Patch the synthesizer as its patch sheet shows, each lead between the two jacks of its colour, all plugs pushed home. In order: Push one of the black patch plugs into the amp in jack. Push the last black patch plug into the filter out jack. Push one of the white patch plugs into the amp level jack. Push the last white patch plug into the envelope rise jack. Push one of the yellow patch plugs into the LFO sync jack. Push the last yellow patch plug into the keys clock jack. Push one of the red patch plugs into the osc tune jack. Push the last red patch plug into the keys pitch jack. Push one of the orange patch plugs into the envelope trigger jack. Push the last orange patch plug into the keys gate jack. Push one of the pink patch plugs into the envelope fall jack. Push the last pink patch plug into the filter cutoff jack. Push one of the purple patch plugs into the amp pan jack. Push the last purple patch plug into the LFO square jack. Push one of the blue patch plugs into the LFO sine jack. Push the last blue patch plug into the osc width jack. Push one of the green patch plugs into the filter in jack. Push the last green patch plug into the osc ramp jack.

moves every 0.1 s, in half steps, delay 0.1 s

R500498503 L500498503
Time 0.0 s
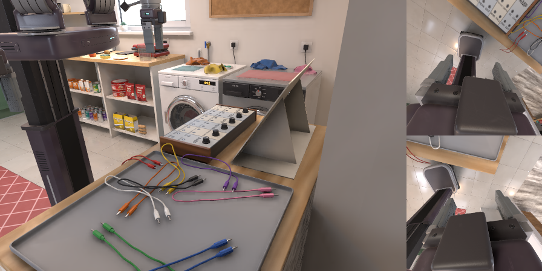C525 R394546376500600500485500401094e387430413 L457530495500600500484500401094e425418526

B501496500
B503485499
B505471499
L499500491 B507459498
R498506487 B509451498
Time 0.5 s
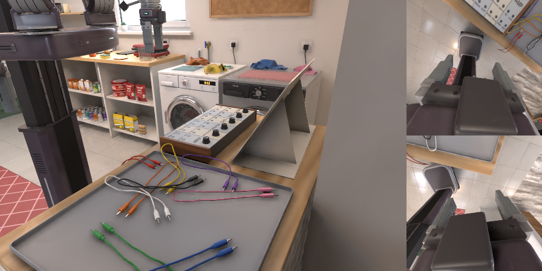C525 R394545369500600500485500401094e387431407 L457530489500600500484500401094e425418520

B509449498
B508452498
B507461498
B505473499
hold
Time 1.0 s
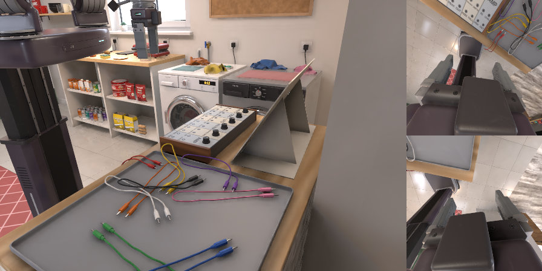C525 R393547342500600501484501401094e387430382 L457530461500600501483501401094e426418495

hold
hold
hold
hold
hold
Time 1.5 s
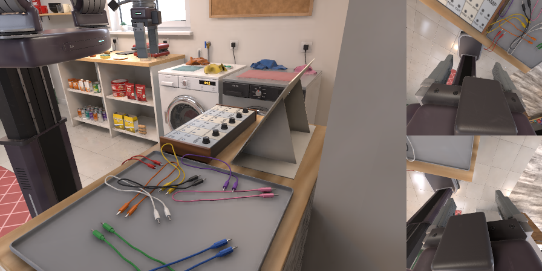C525 R393546343500600500484500401094e387430380 L457530462500600500483500401094e426418493

hold
hold
hold
hold
hold
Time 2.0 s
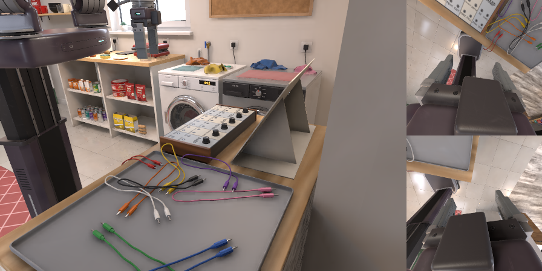C525 R393546342500600501484501401094e386430379 L457530461500600500483500401094e426418492

R498504501 L497504500
R498516501e499518498 L500516500e499518498
R498532501e500536500 L500534503e500536500
R500546503e500548500 L498546504e500546500
R500548503e501550494 L500548503e502548496
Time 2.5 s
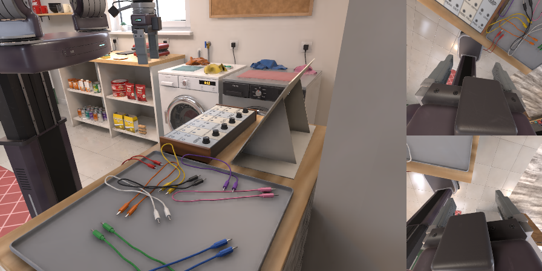C525 R393550342500600501484501401094e386434379 L457534461500600501483501401094e426422492

R500546503e500546497 L500546503e502546496
R500536503e500540503 L500536503e498540501
R500518503e499526506 L498520501e495526503
hold
L498498504
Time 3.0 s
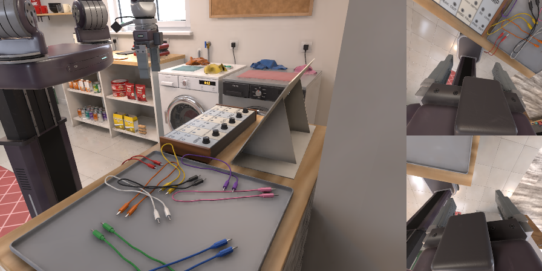C525 R394561342500600501484501401094e387445379 L457544461500600500483500401094e426432492

hold
hold
R532502521500510500500 L507508510498500497500
R569504542499524498500 L515516521495502493500
R600506561499540498500 L522522531491504491500
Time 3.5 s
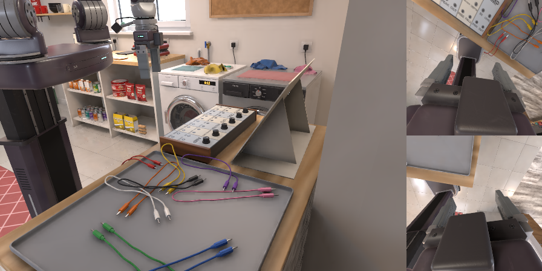C525 R398561345500600501480501402094e388445380 L458545462501600500483500401094e426432493

R614508571500554497500 L527524535489506488500
R618508573501566494500 L528524536488508484500
R616508569503572493486 L527524535490510480460
R611506566503576493500 L524526534492512479460
R606506562504578495500 L523526533492514479460
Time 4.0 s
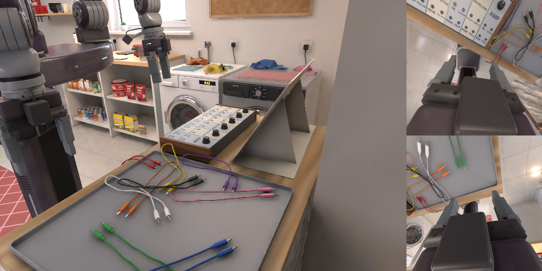C525 R427563362502600500432501426080e405444388 L465552470514599490476494403064e430433496

R600506561505578494500 L524524534491514477476
R598506561505578494500 L526524536494514475500
R596506559507578495500 L527522537497514475500
R596504559508578494500 L528522539498514477500
R596506559508576494500 L526524536498516480500
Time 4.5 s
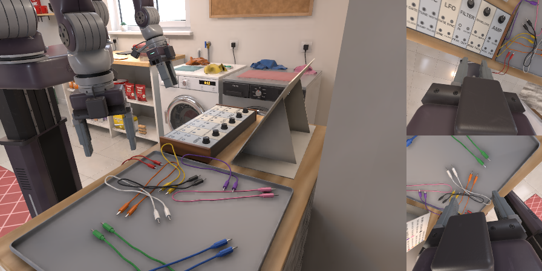C525 R452565376504600501401504488080e420447396 L472558478531593482462495408030e435437499

R596506559509576496500 L526526536499518481500
R600506561509578499500 L526526536498516484500
R606506562509578499500 L524524534498512487500
R612506567509574499500 L524524534498510487500
R613506569510568497500 L522524534496506488500
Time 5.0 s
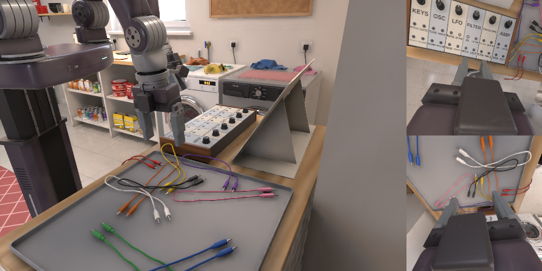C525 R478568391506600504416503554080e434454404 L479565487541588475450499414030e444445504

R592504557509552499500 L517518527496504491500
R562502539506532498500 L513512518
R531500519503514498500
hold
hold
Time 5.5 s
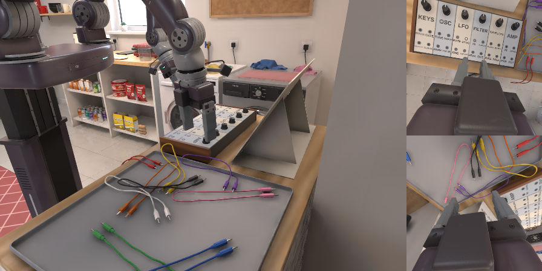C525 R496569402507600507438499578080e444462411 L483569492545585472447500415030e450450509

R497498500499500498500
hold
hold
hold
hold
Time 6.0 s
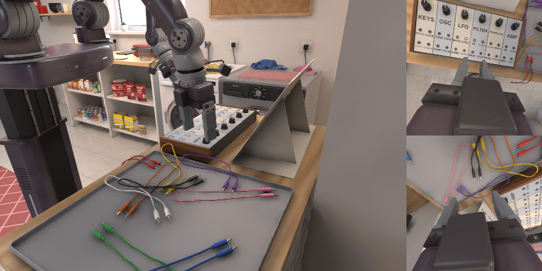C525 R496569402508599506438500578080e444462411 L483569491545585472447500415030e450450509

R496496501 L497498502
hold
L496498501
hold
hold
L498498501
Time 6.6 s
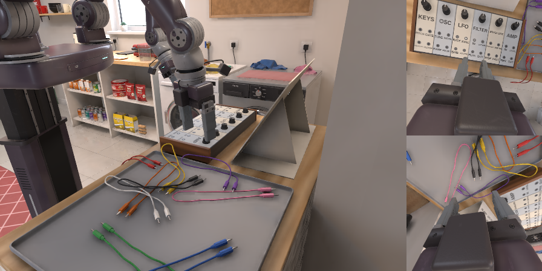C525 R495569402508599506438500578080e444461411 L482569491545585472447500415030e450450509

R498514501500500500460
R498546504500500500460
R500578507500500500461
R501600509
R500596507
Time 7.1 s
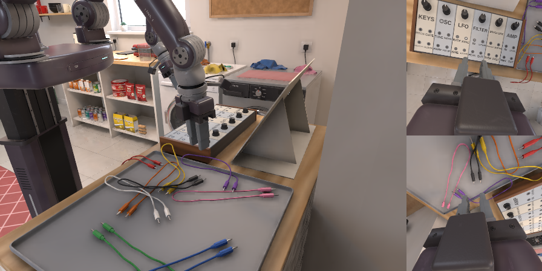C525 R496580403508600506437500578026e447468411 L482569492545585472447500415030e450450509

R497574507500498497500
R498542504
hold
hold
R498498501
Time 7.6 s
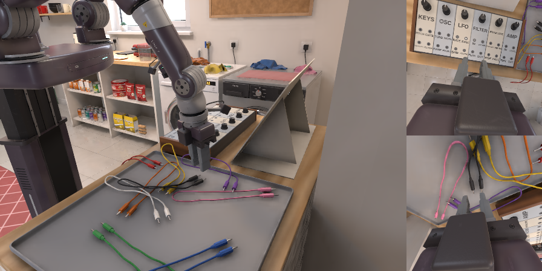C525 R496594404508599507437500577026e450481410 L482569491545585472447500415030e450450509

hold
hold
R508516504500500500489
R515536507500502500500
R517542507
R516536506
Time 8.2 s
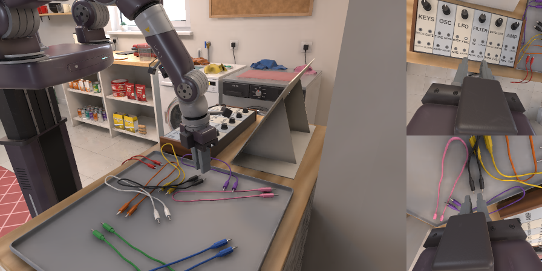C525 R497596404508599507437500578015e452485410 L482569492545585472447500415030e450450509

R509520506
R502508503
R500506503
R498512501
R501512502
